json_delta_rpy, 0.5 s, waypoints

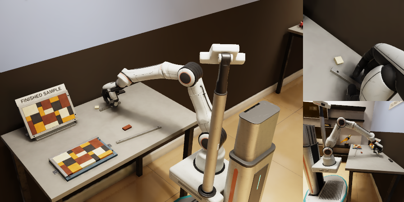R 741 164 877, 7 0 -100, 100 0 7, 8, tips 24 45 155, 25 88 156, 9 61 105, -14 57 94, -30 56 84. Base. Camera -754 1153 1982, 64 -57 -52, -66 -75 2

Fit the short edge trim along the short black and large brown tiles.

{"arm": {"position": {"x": 17.8, "y": -14.9, "z": -7.4}, "rotation": {"roll": -0.2, "pitch": -0.2, "yaw": -0.6}, "thumb": {"thumb_x": 0.0, "thumb_y": -0.1, "thumb_z": -0.2}, "index": {"index_x": -0.1, "index_y": 0.0, "index_z": 0.0}, "middle": {"middle_x": 0.0, "middle_y": 0.1, "middle_z": 0.2}, "ring": {"ring_x": 0.1, "ring_y": 0.1, "ring_z": -0.4}, "little": {"little_x": 0.4, "little_y": -0.6, "little_z": 0.1}}}
